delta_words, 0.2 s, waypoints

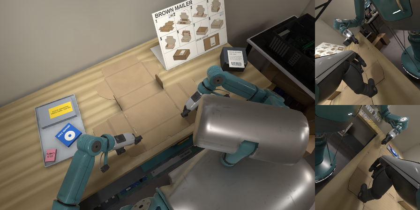R 148 885 457, 0 100 -1, -85 0 -52, 29, tips 16 17 107, 16 77 107, 6 44 74. L -129 874 287, 8 100 5, -85 9 -53, 28, tips 16 -17 107, 16 -77 108, 6 -44 74. Base. Camera 913, -1 87 49, 100 1 0

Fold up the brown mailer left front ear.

R down 7 open 1t499500500i500500500m500500500 L left 2 down 8 tipleft 1 close 1t500500500i500500500m500500500
